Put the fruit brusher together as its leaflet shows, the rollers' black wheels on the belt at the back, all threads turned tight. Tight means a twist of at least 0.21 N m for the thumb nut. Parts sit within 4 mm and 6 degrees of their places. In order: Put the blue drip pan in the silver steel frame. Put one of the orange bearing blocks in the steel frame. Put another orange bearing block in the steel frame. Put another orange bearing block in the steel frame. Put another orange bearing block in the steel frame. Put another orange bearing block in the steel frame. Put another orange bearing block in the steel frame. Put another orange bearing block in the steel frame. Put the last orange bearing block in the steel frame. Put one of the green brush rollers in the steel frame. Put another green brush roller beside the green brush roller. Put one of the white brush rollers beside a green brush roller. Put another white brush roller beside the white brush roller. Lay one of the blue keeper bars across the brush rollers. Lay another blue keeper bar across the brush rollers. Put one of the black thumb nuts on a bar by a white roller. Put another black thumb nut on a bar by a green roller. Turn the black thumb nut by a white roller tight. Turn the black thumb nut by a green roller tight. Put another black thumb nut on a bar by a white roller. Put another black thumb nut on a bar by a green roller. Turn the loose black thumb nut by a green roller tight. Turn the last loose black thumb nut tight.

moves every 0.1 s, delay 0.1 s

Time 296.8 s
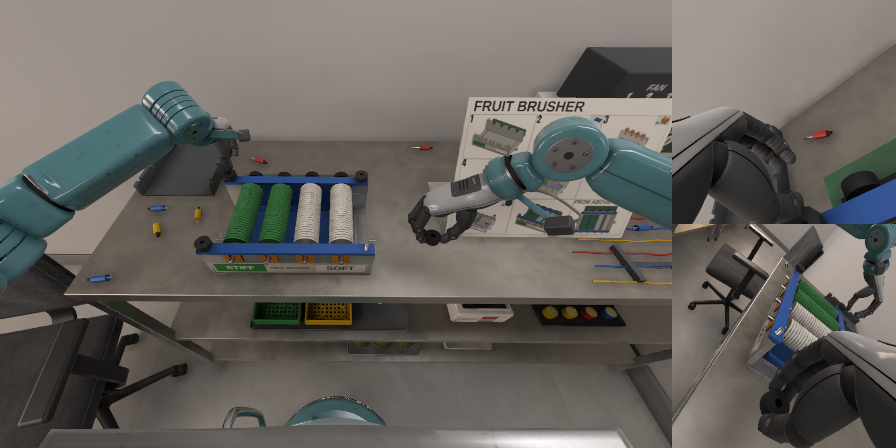C551 R546592320500600500403500522022t516527624i524564625m507564625e623550270 L441591375498599512519512402028t512471623i524428626m506428625e399556290 E500552

L503502482t504509502
L494500484t501507501
L489501488t498506500
L492500494t497504500
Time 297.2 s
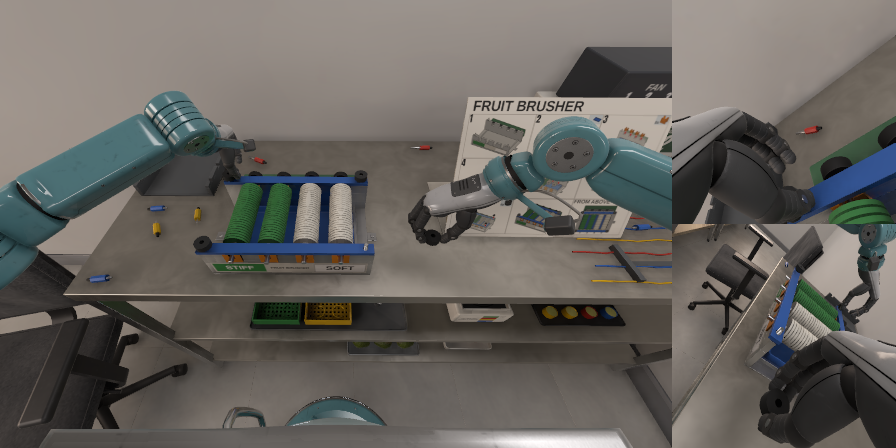C551 R546592320500600500403500522022t516527624i524564625m507564625e623550271 L442592369498599512519512403034t520477625i524428626m506428625e396556288 E500552

Lt495502500
Lt496500500
Lt498499500
L499500501t499498500
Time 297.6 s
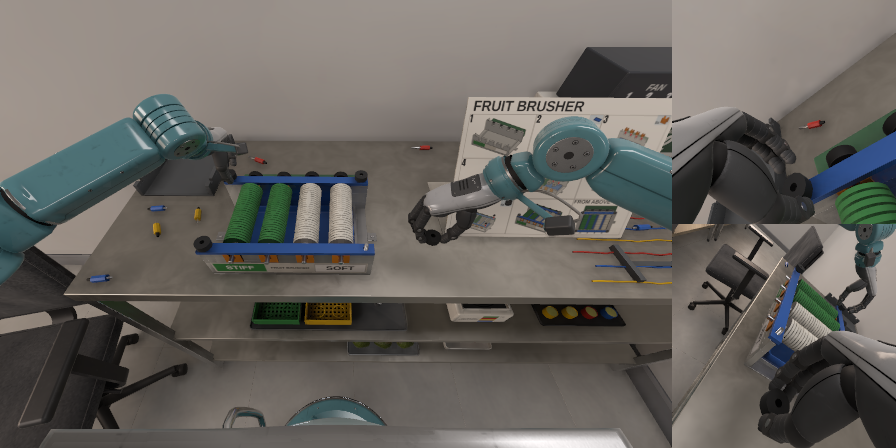C551 R546592320500600500403500522022t516527624i524564625m507564625e623550270 L440592367498599512519512403038t516481625i524428626m506428625e394556286 E500552

L492500502
L486500505t499498500
L486500510t498496499
L489500515t498494499
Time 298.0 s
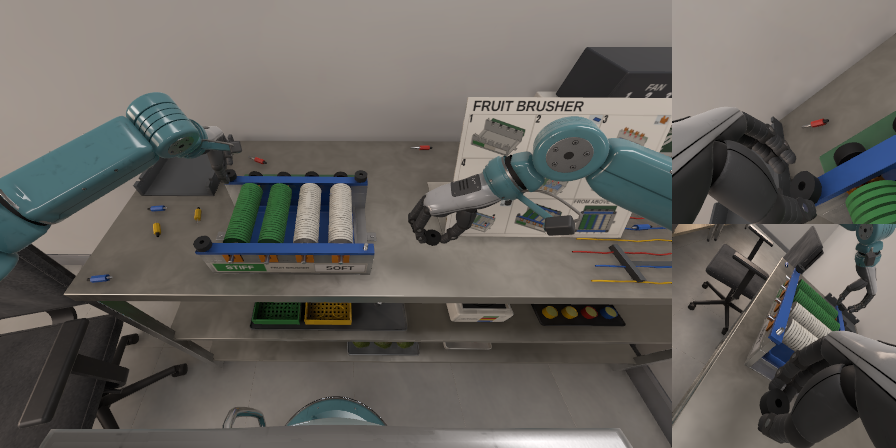C551 R546592320500600500403500522022t516527624i524564625m507564625e623550271 L437592369498599511519512402041t516484625i524428626m506428625e393556285 E500552

L498500518t499491499
L506500518t502490499
L514500513t504491499
L519500506t506494500
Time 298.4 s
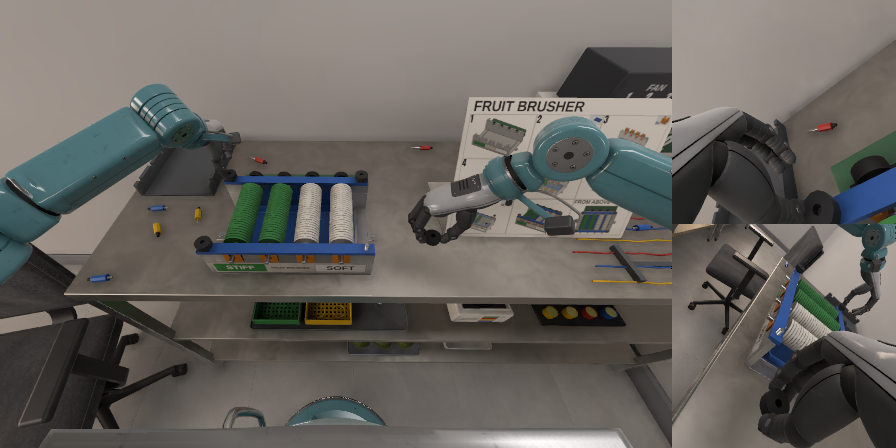C551 R546592320500600500403500522022t516527624i524564625m507564625e624550271 L436592375498599511519511402034t510477624i524428626m506428625e396556288 E500552

L520500497t507499500
L516501490t506503501
L508501485t504506501
L501501483t501507501e491499494
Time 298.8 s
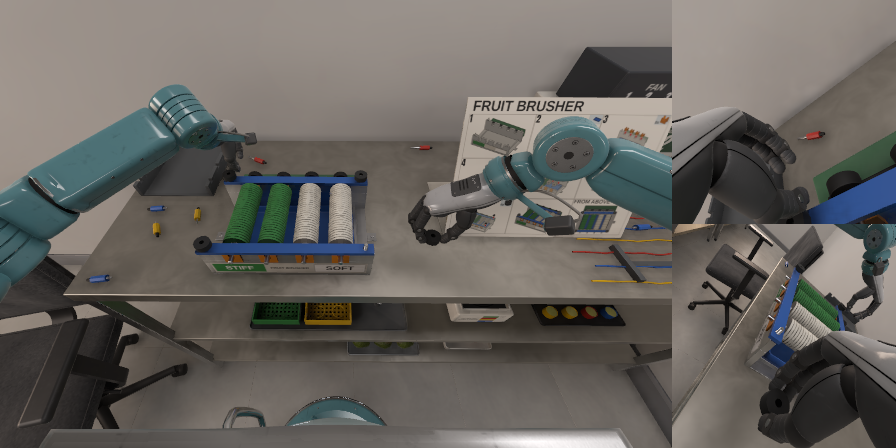C551 R546592320500600500403500522022t516527624i524564625m507564625e623550270 L443592374498599512519512402029t517471623i524428626m506428625e399557290 E500552

L494500485t499505501
L488500489t496505501
L484500496t495504501
L482500503t495502500
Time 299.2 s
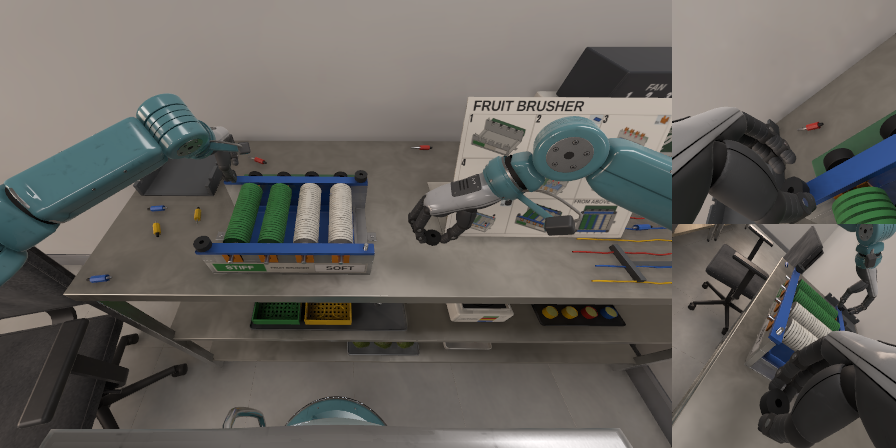C551 R546592320500600500403500522022t516527624i524564625m507564625e623550271 L440592367498599512519512403037t519480625i524428626m506428625e395556287 E500552

L485501510t494499499
L489501515t495496499
L498500518t497493499
L506499518t500492499
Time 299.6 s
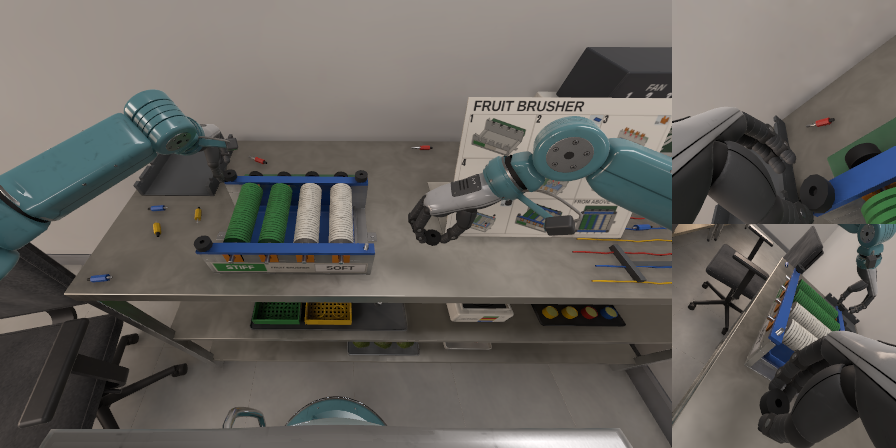C551 R546592320500600500403500522022t516527624i524564625m507564625e624550271 L435592371498599511519511402042t511485625i524428626m506428625e393556286 E500552

L514499513t503491499
L519499507t507492500
L521500498t510496501
L518501491t510502501
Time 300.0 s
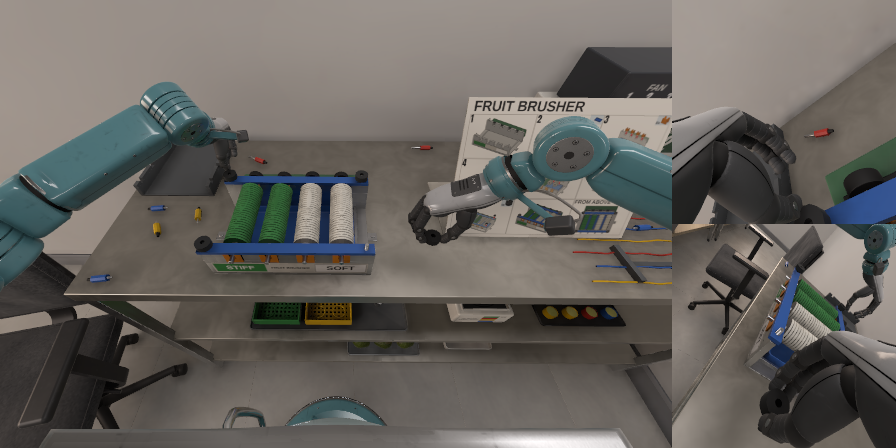C551 R546592320500600500403500522022t516527624i524564625m507564625e624550270 L440591376498599512519512402029t510472623i524428626m506428625e398556289 E500552

L510502485t507506502
L503502482499500500500t504509502
L494503482494500499500t499507501
L490506484488500498500t496506500e492493496
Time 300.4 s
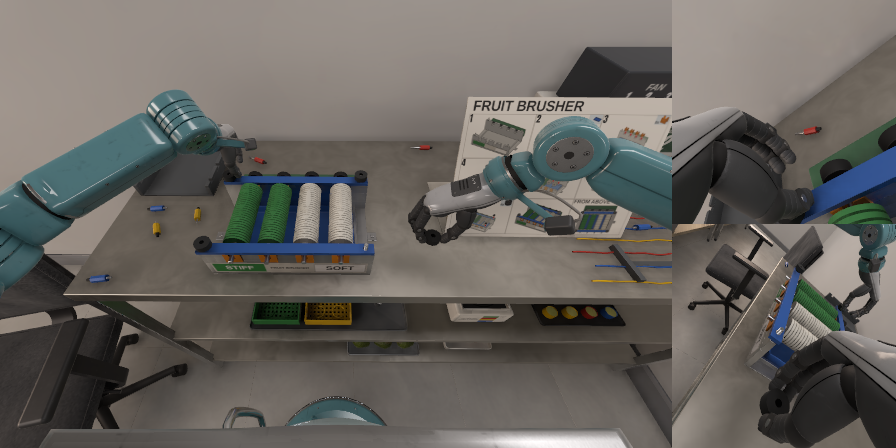C551 R546592320500600500403500522022t516527624i524564625m507564625e623550271 L443592370498599511519512402032t520474624i524428626m506428625e398557289 E500552

L493505490491500498500t496504500
Lt497501500
L500500499499500500500
Lt499499500
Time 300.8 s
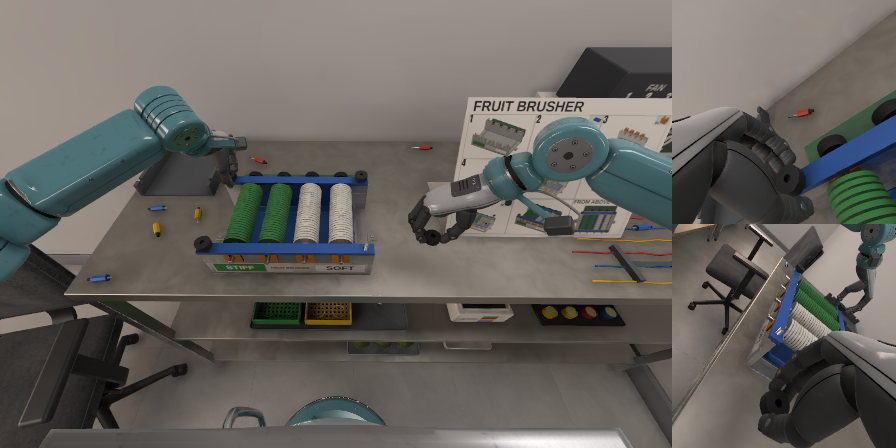C551 R546592320500600500403500522022t516527624i524564625m507564625e623550271 L441594365500600500519500402037t516480625i524428626m506428625e395556287 E500552

Lt500496500i500503500m500503500
Lt500494500i500505500m500505500
Li500506500m500505500
Lt500495500i500506500m500505500
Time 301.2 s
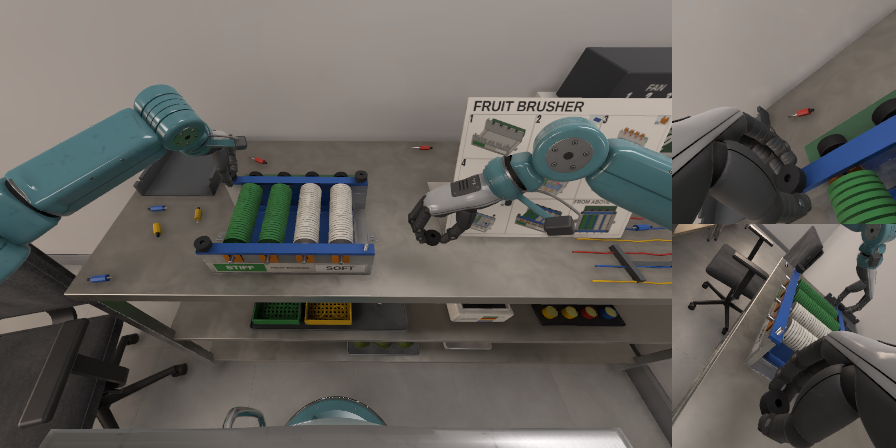C551 R546592320500600500403500522022t516527624i524564625m507564625e623550271 L441594365500600500519500402029t515476625i524432626m506431625e396555288 E500552

Lt500495500i500506500m500505500
Lt500495500i500501500m500500499
Lt500494499i499504499m500503499
Lt501483494i499510496m500509496
Lt503472489i498516494m499515494
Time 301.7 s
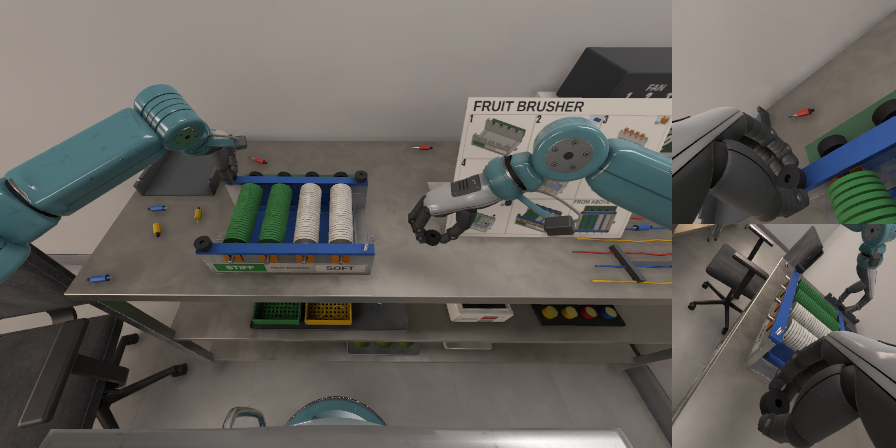C551 R546592320500600500403500522022t516527624i524564625m507564625e623550271 L441594365500600500519500402023t515472625i524434626m506433625e396555288 E500552

Lt503470487i498517494m499517493
L500499500500501500500
L500499500500507500500
L500499500500514500500
L500499500500517500500
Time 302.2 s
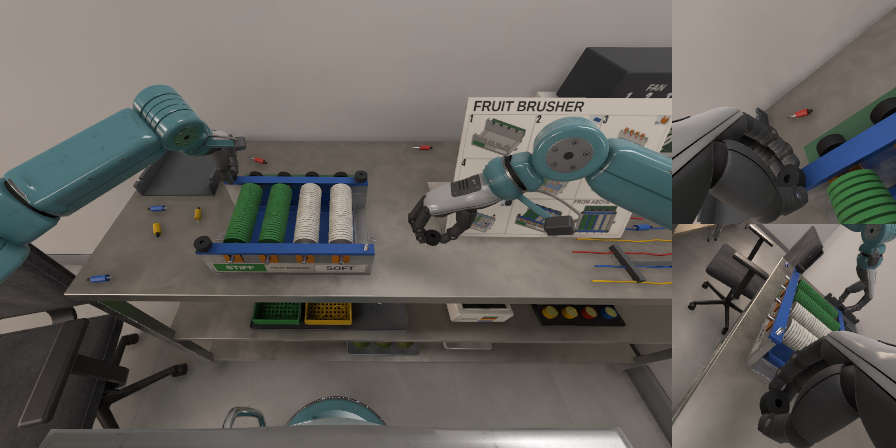C551 R546592320500600500403500522022t516527624i524564625m507564625e623550270 L441594365500600500515500401019t516470624i525437625m506435625e395555287 E500552

L500499500500518500500
Rt500513496i499496499 L500499500500518500500
L501499500500517499500
L501499500500517499500
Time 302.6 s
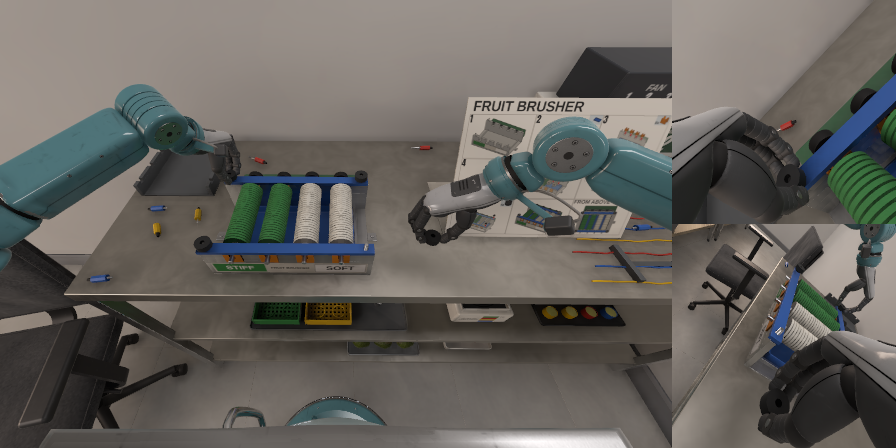C551 R546592320500600500403500522022t516527624i524564625m507564626e623550270 L440594365499600500489500401019t517470624i525437625m506435625e392555285 E500552

L501499500500518500500
L501499500500518500500
L501499500500517500500
L501499500500517500500t499470487m500514494
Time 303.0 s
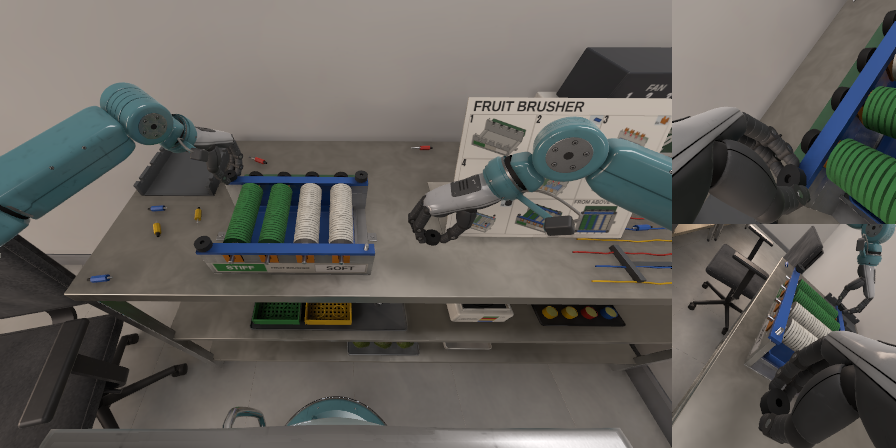C551 R546592320500600500403500522022t515527624i524564625m507564626e624550270 L440594365500600500464500407019t518470624i525437625m506436625e391554284 E500552

L502499500500517500500
L502499499500513500500
L502499499500509499500
L502499499500507499500t497470488
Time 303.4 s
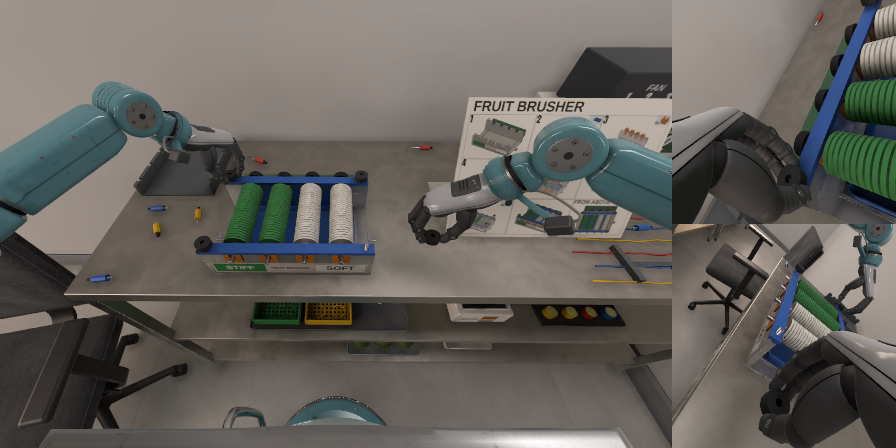C551 R546592320500600500403500522022t515527624i524564625m507564626e624550270 L440594365500600500444500417019t519471624i525436625m506436625e391554284 E500552

L502499499500507500500
L502499499500507500500
L502499499500507500500t496470488
L502499499500506500500
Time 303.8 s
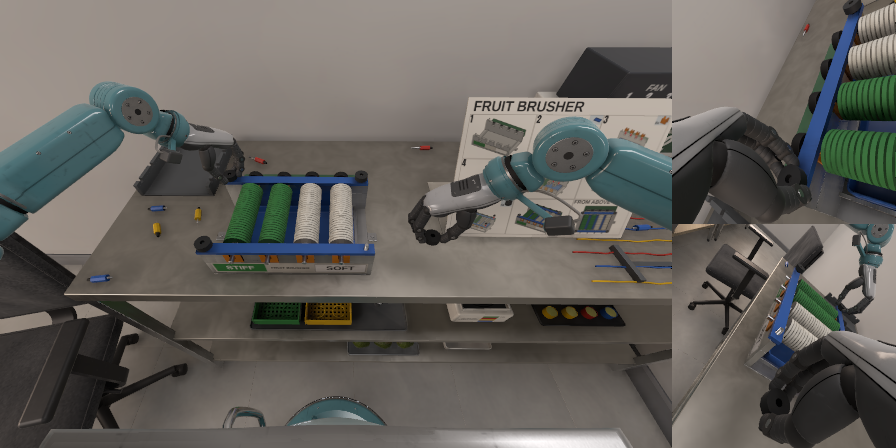C551 R546592320500600500403500522022t515527624i524564625m507564626e624550270 L440594365500600500437500422019t519471624i525436625m506436625e391554285 E500552

L502499499500506500500
L502499499500507500500t495470488m499513495
L502499499500507500500
L502499499500507500500e501496503
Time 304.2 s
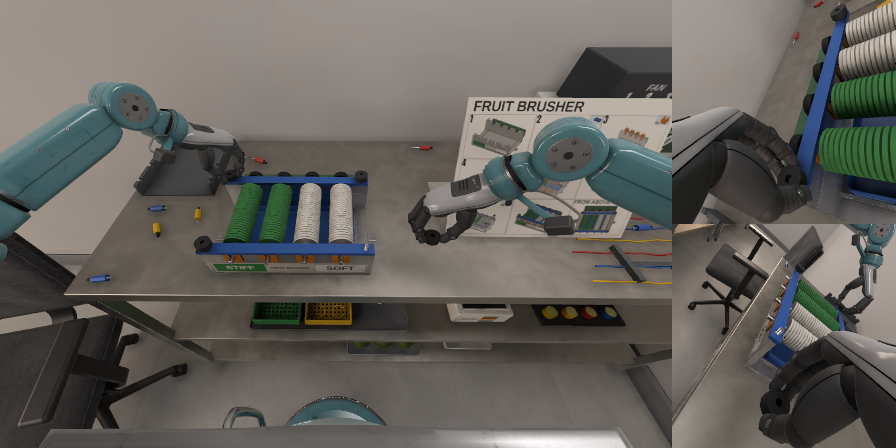C551 R546592320500600500403500522022t515527624i524564625m507564626e624550270 L440594365500600500430501428019t519471624i525436625m506437625e392554285 E500552

L502499500500507500500t494470487
L500500500500498500500e500502499
hold
Lt493470487m501512494
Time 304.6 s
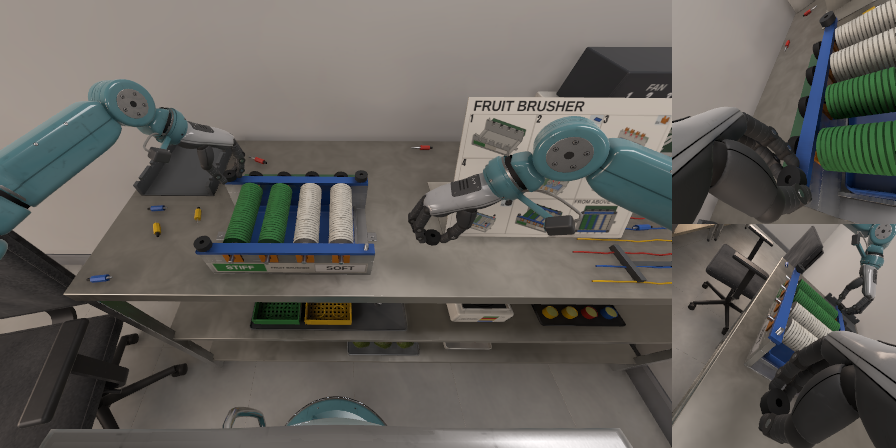C551 R546592320500600500403500522022t515527624i524564625m507564626e624550270 L440594365500600500426501433019t520471624i525437625m505437625e392553286 E500552

hold
hold
R488497499500494500500 Lt496483494i498509497m500507497
R475493497500488500500 Lt499498500i500501500m500501500
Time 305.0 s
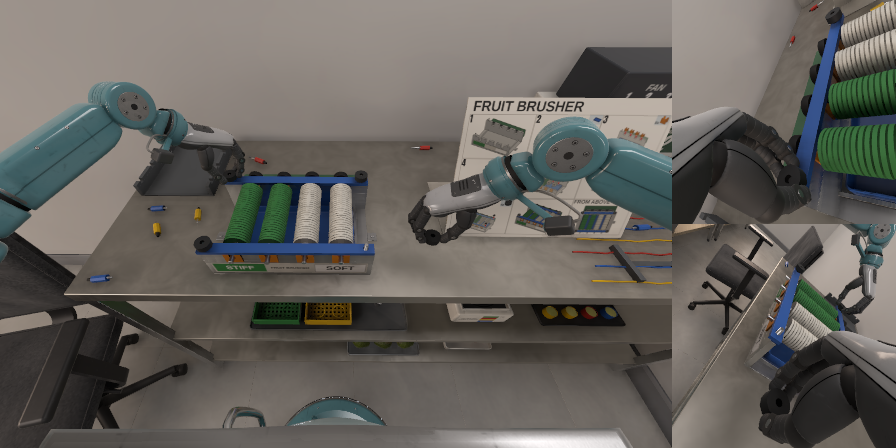C551 R546592320500600500402500521022t515527624i524564625m507564626e623550271 L440594365500600501429501430019t519471624i525436625m506436625e392554285 E500552

R461489495500481500500 Lt500501500i500499500m500499500
R451486494501477500500t501512497m499492496 Lt500501500i500498500m500498500
R447487494501475500500 Lt499501500i500498500m500498500
R450490494500476500500 L500499500t499502500i500497500m500498500
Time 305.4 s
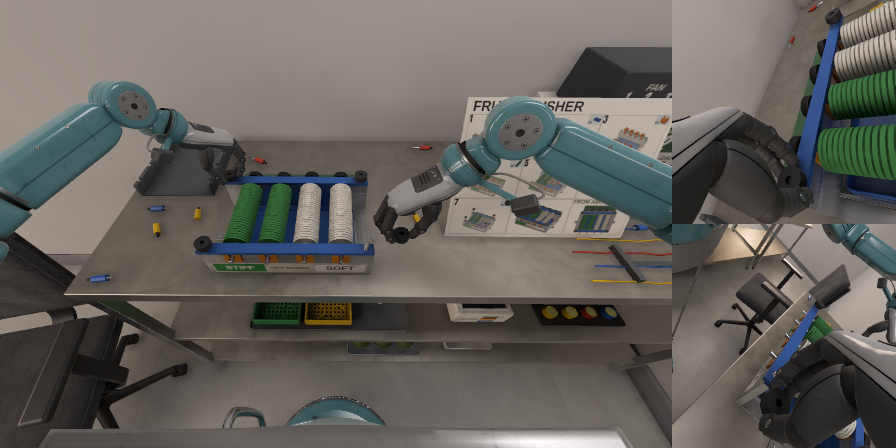C551 R528587318500600501400500492022t516527624i524564625m506564625e613552283 L440594365500600501429501430024t520474624i525434625m506435625e392554285 E500552

R467503496500483500500t501513497i499495499m500493497 L500491500t498506500i500494500m500493500
R484514497500492501500t501515496i499494499m500492497e486505507 L500480500t496507500
R495513499t501516496 L500470499t497504500i499496500
L500465500t498501500m501499500
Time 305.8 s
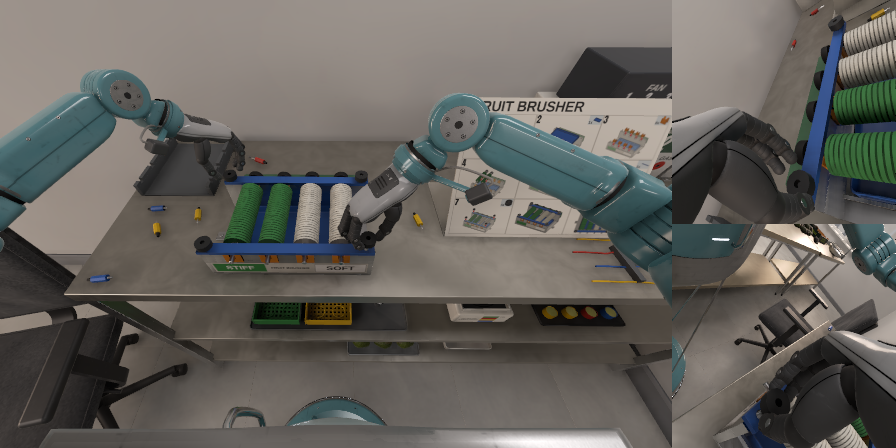C551 R516588316500600501404500471022t516527624i524564625m506564625e599554293 L441590365500600501428501430034t518478624i525429625m506429625e392552286 E500552

R500501500501500500500i499494498 L500470500t499499500
L500479500t499499500
R501500500500500500500t500511497i499495498m500493497 L500489500
L500496500
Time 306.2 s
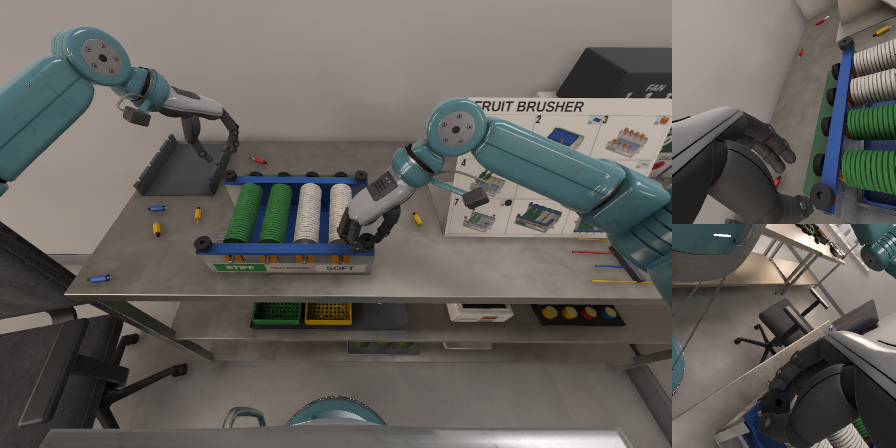C551 R515590317500600502404500471021t516527624i524564625m506564625e599554293 L440577365500600501428501430037t516479624i524428625m507428625e392547288 E500552

hold
Rt500512497 L500500500
hold
R500500501499500499500
R500501503498500499500
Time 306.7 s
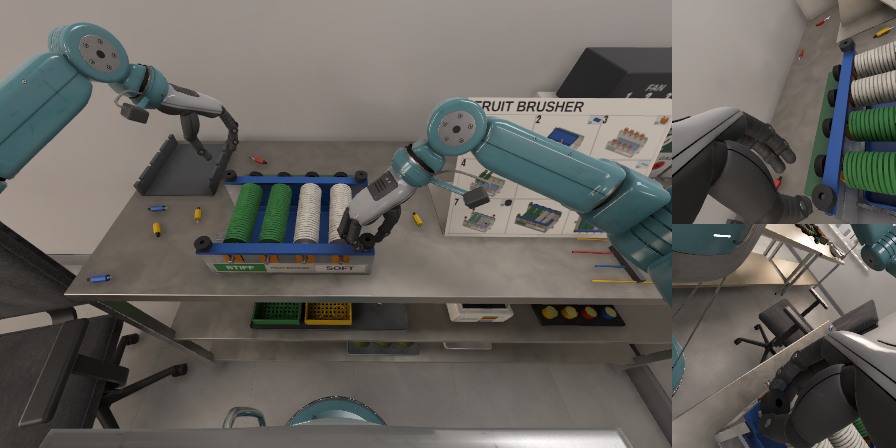C551 R515590317499600501404500471022t516527624i524564625m506564625e599554293 L440576365500600501428501430036t515479624i524428625m507428625e392547288 E500552

R499502503498500499500
R500504501
R500505500
R500505500
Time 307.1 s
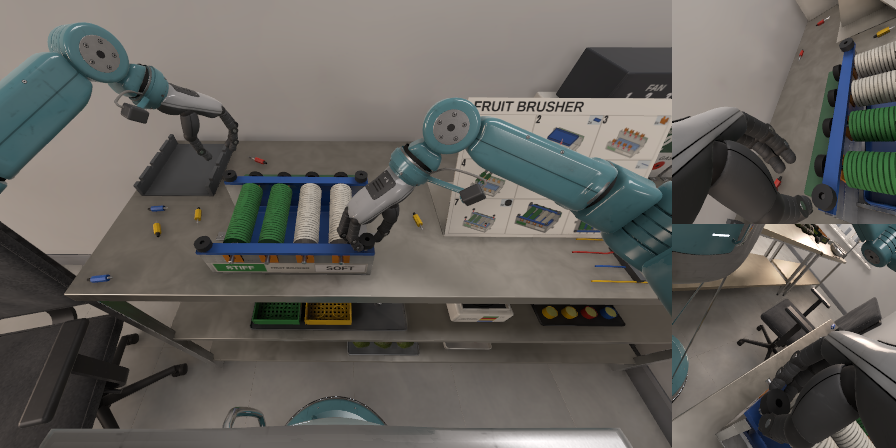C551 R516591317501600499404501471022t516527624i524564625m506564625e598554294 L440576365500600501428501430036t515479624i524428625m507428625e392547288 E500552

R500505500
R500505500
hold
Rt500513497
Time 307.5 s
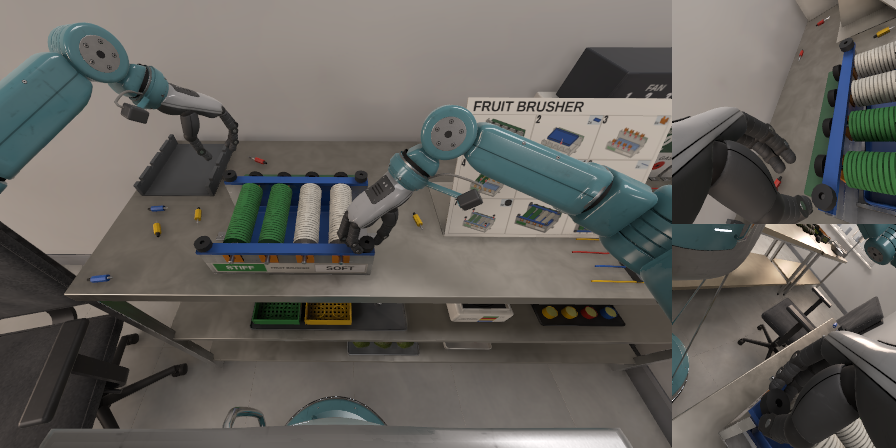C551 R516593317501600499404501471022t516527624i524564625m506564625e598555293 L440576365500600501428501430036t515479624i524428625m507428625e392547288 E500552

Rt500514496
hold
Rt500511497i500496499m500495498
Rt500503500i500499500m500498500
Rt500499500i500501500m500501500
Rt500499500m500501500
Rt500498500i500502500m500502500
Rt500498500i500503500m500502500
Rt500495500i500506500m500506500
Rt500497500m500506500
hold
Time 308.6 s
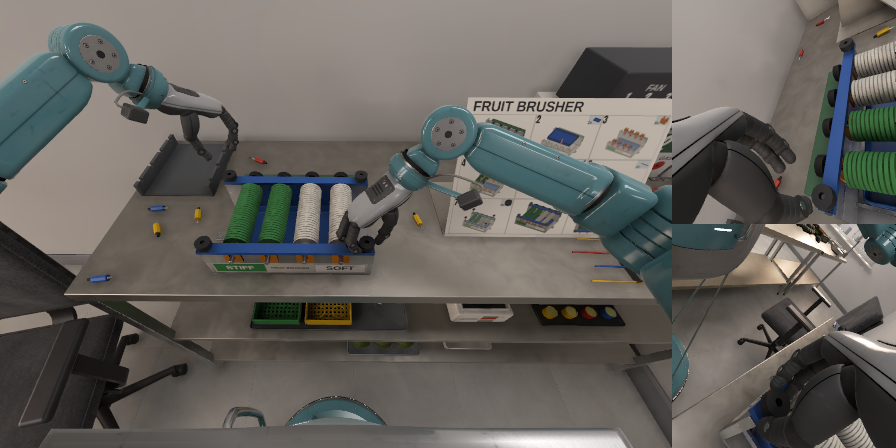C551 R516593317501600499404501471028t515524624i524567625m506567625e598555293 L440576365500600501428501430036t515479624i524428625m507428625e392547288 E500552

hold
R499500498500500501500i499501500
R495497491500500505500
R491494485499500508500
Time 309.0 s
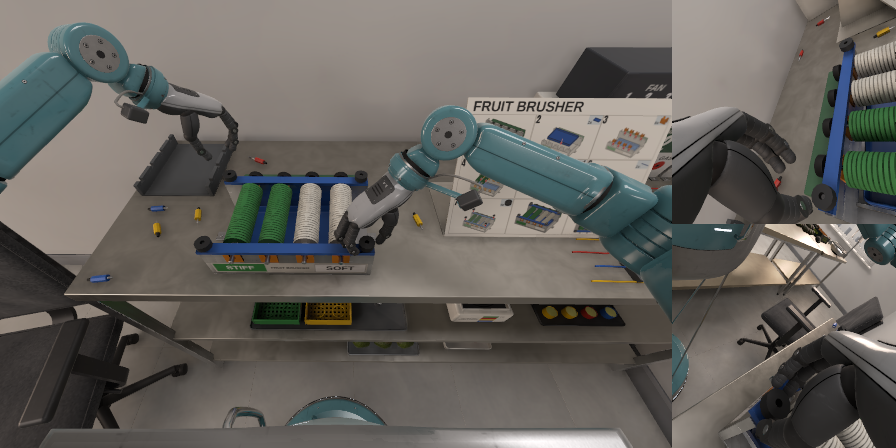C551 R515593317500600499404500471036t515521624i524572625m506572625e598556293 L440576365500600501428501430036t515479624i524428625m507428625e392547288 E500552

R488495486498500508500
R485498490498500506500t500505500
R482499497499500504500t500508499
R482499504t497510499
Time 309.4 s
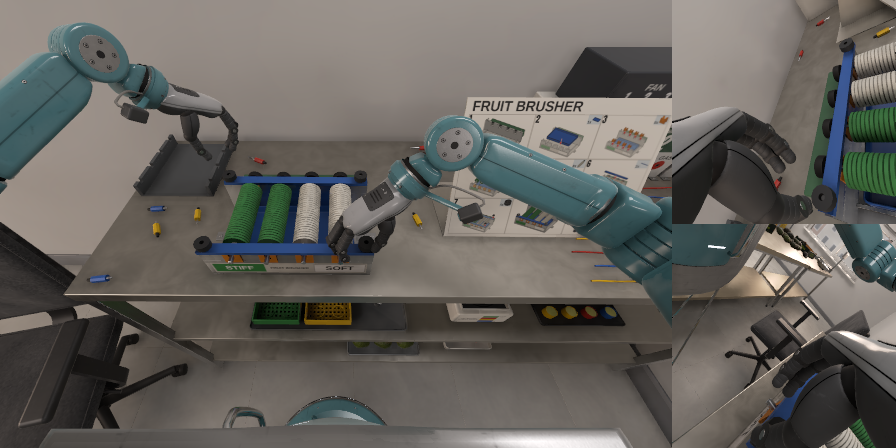C551 R510591312490599497405490471043t518514625i523572625m506572625e599558291 L440576365500600501428501430036t515479624i524428625m507428625e392547288 E500552

R486500512t495509499
R492500518t493505499
R501501519t493501500
R508501516t497498500
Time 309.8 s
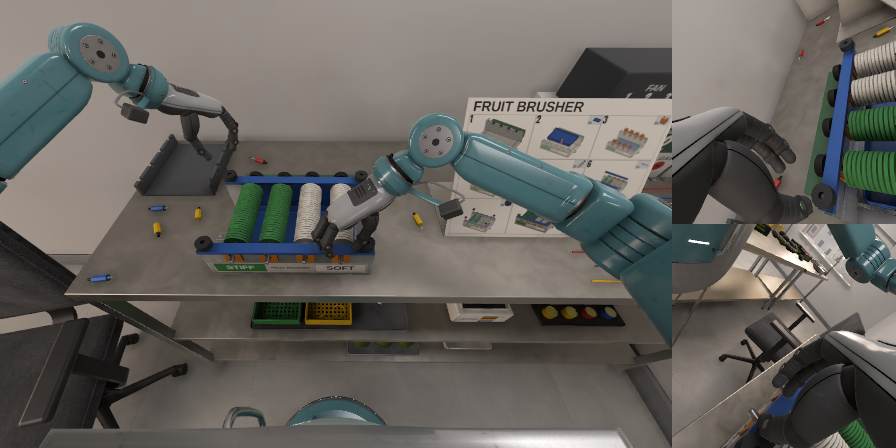C551 R505591314489599497405488471031t518526624i523572625m506572625e594559294 L440576365500600501428501430036t515479624i524428625m507428625e392547288 E500552

R514500509t500496501
R516500503t502496500
R516501495t503495501
R514501488t504494501
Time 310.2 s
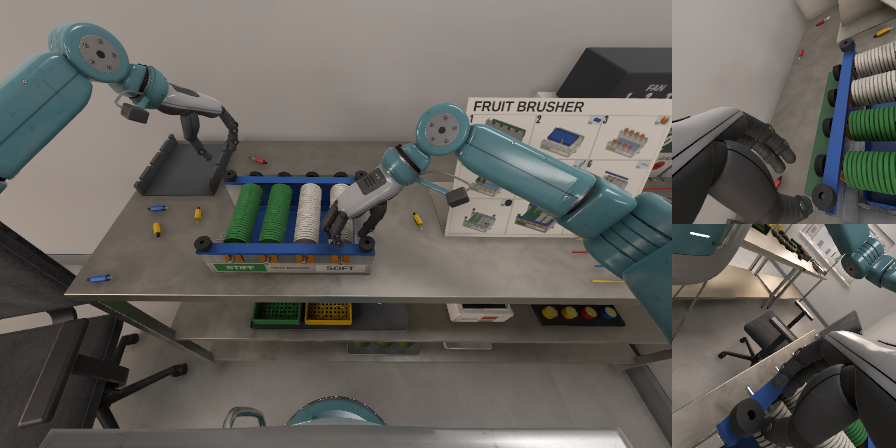C551 R509591320488599497405488471031t512526624i523572625m506572625e596559293 L440576365500600501428501430036t515479624i524428625m507428625e392547288 E500552

R508501483t505495501
R500501480t507499500e508498496
R491501483t507502500
R485500488t506506500
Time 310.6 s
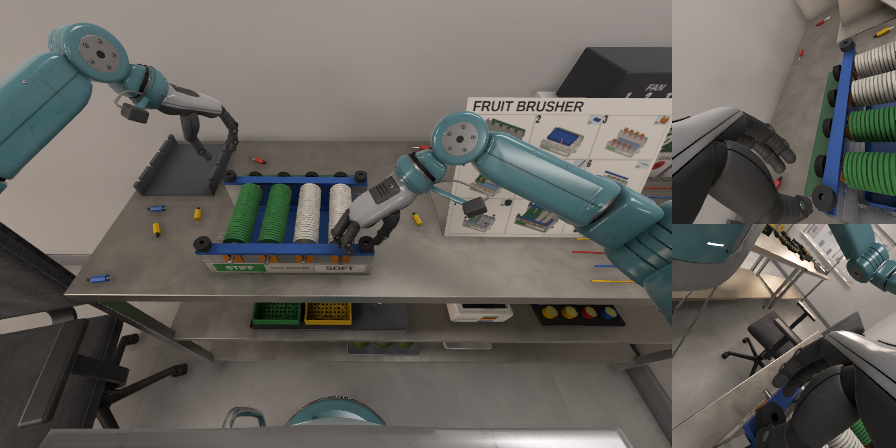C551 R513591314489599497405488471042t513515625i523572625m506572625e600558290 L440576365500600501428501430036t515479624i524428625m507428625e392547288 E500552

R482500496t503508500
R482500504t500509499
R486500511t496509499
R492500516
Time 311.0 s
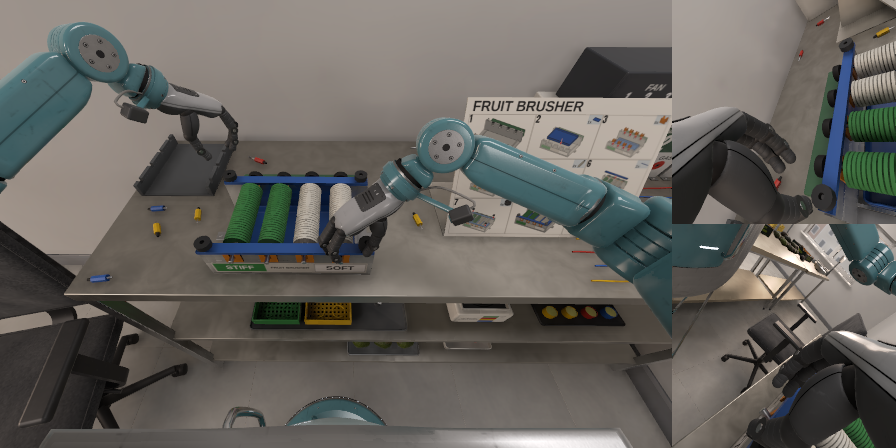C551 R507591312489599496405488471038t523520625i523572625m506572625e597559293 L440576365500600501428501430036t515479624i524428625m507428625e392547288 E500552

R500501518t492501500
R508501517t492498500
R514501510t494495500
R517500503t497494501
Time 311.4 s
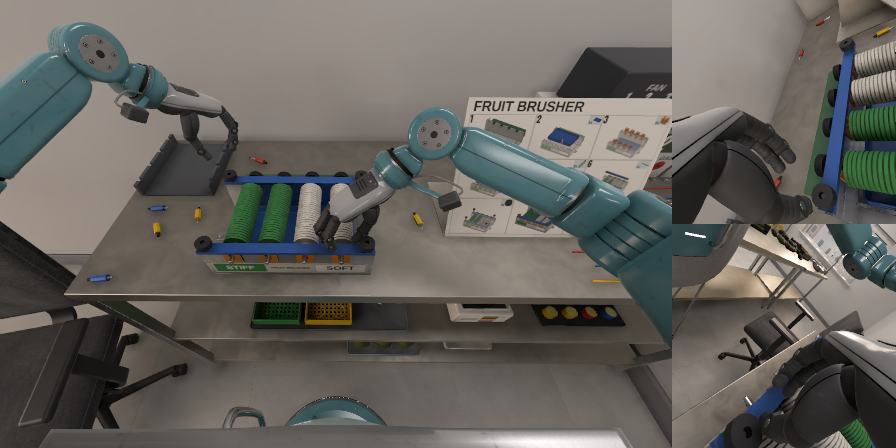C551 R506591318489599497405488471029t517528623i523572625m506572625e594558294 L440576365500600501428501430036t515479624i524428625m507428625e392547288 E500552

R516500495t499493501
R513501489t501494501
R506501484t504495501
R499501481t506498501
